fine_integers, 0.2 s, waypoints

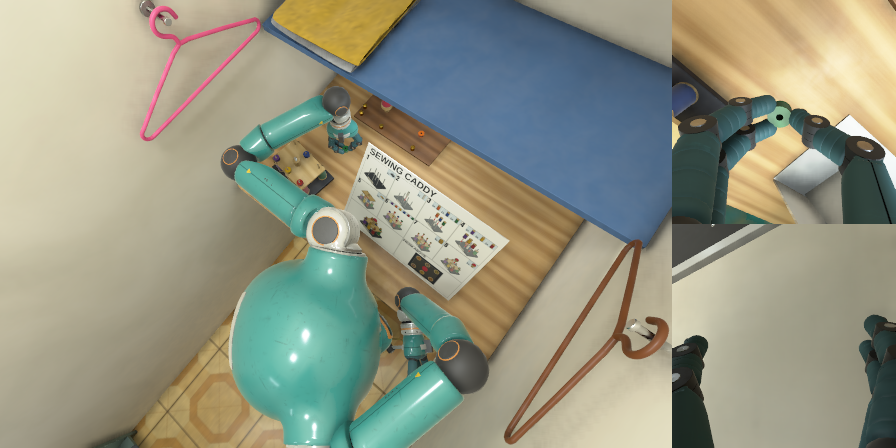R 266 -113 109, 17 -99 -1, 35 7 -93, 126, tips 0 -75 146, 12 74 147, -12 74 147. L 12 577 105, 1 0 -100, 100 4 1, 9, tips 0 12 145, 12 -15 146, -12 -13 147. Base. Camera 162 35 1073, -15 28 -95, 99 10 -13
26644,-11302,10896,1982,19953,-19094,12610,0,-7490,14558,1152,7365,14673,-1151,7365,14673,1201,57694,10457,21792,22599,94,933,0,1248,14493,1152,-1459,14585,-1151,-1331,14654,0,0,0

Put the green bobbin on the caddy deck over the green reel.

26647,-11303,10903,1978,19954,-19089,12610,0,-7487,14559,1152,7360,14675,-1151,7360,14675,-2153,55149,11651,23351,20884,91,0,0,361,14176,1152,-852,14361,-1152,-440,14341,1,8,0
